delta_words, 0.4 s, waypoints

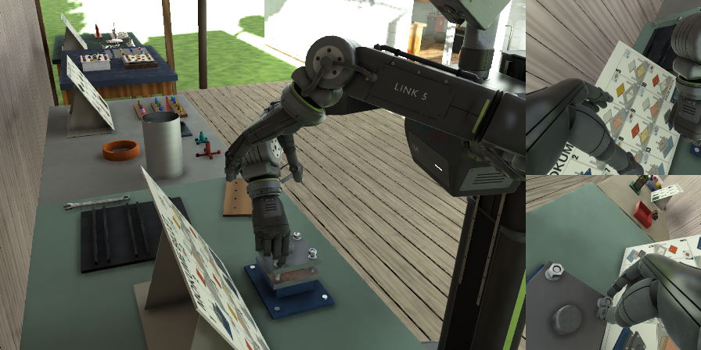R 28 516 742, 0 100 0, 24 0 -97, 9, tips 13 25 105, 13 55 105, 5 38 63, -8 34 57, -18 34 51. L 5 306 663, 0 100 0, 98 0 -20, 81, tips 13 10 103, 18 -89 104, 3 -90 105, -11 -90 102, -24 -88 86. Base. Camera 619, 0 42 91, 100 0 0

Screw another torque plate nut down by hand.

R right 0 close 9t490508499i510493499m500500500r500500499l500500500 L right 0 B500500500
